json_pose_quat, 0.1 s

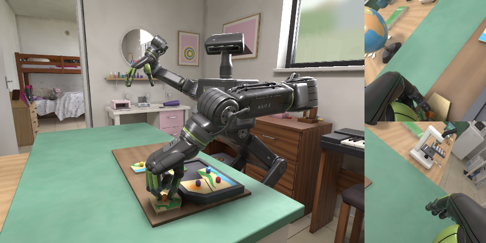R 418 -157 1054, 0 0 -100, 100 0 0, 96, tips 15 -12 123, 21 106 124, 4 106 125, -13 107 122, -28 104 102. L 591 437 832, 0 -1 -100, -91 42 0, 1, tips 15 -36 125, 16 -60 125, 6 -44 74, -9 -40 65, -21 -39 59. Camera 777 807 1083, -51 -83 -20, -85 52 1
{"right": {"position": [0.418, -0.157, 1.054], "rotation": [0.000, 0.707, 0.707, -0.001], "gripper": 0.096, "thumb": [0.015, -0.012, 0.123], "index": [0.021, 0.106, 0.124], "middle": [0.004, 0.106, 0.125], "ring": [-0.013, 0.107, 0.122], "little": [-0.028, 0.104, 0.102]}, "left": {"position": [0.591, 0.437, 0.832], "rotation": [0.001, 0.541, -0.841, 0.003], "gripper": 0.001, "thumb": [0.015, -0.036, 0.125], "index": [0.016, -0.060, 0.125], "middle": [0.006, -0.044, 0.074], "ring": [-0.009, -0.040, 0.065], "little": [-0.021, -0.039, 0.059]}}

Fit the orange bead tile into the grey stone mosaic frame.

{"right": {"position": [0.418, -0.156, 1.054], "rotation": [0.000, 0.707, 0.707, 0.000]}, "left": {"position": [0.592, 0.437, 0.832], "gripper": 0.000, "thumb": [0.016, -0.042, 0.123], "index": [0.017, -0.055, 0.124], "middle": [0.006, -0.043, 0.071], "ring": [-0.009, -0.040, 0.063], "little": [-0.021, -0.039, 0.056]}}
